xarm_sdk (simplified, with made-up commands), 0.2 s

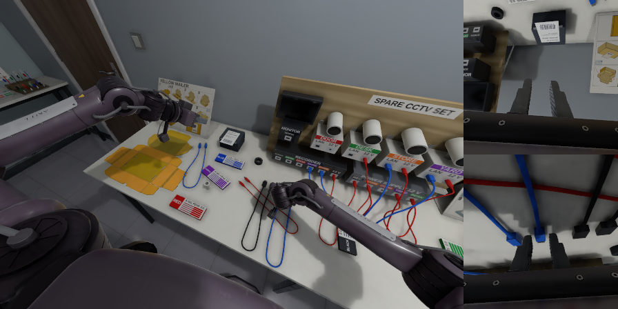R 565 -32 24, 63 -9 -77, 13 99 0, 24. L 554 354 313, 76 -21 -62, 26 97 0, 25. Base. Head 24 46. Camera 129 35 659, 63 28 -72, 41 -91 0
right.set_servo_cartesian([565.5, -31.8, 24.1, -180.0, 39.5, 172.3])
right.set_gripper_position(183)
left.set_servo_cartesian([553.8, 353.5, 312.9, -179.8, 51.9, 165.1])
left.set_gripper_position(193)
base.move(0.0, 0.0, 0.0)
head.move(23.9, 46.1)

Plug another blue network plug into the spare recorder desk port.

right.set_servo_cartesian([565.9, -32.3, 17.3, -180.2, 39.3, 172.2])
left.set_servo_cartesian([553.6, 353.5, 313.1, -179.8, 51.9, 165.1])
base.move(0.1, 0.0, 0.0)
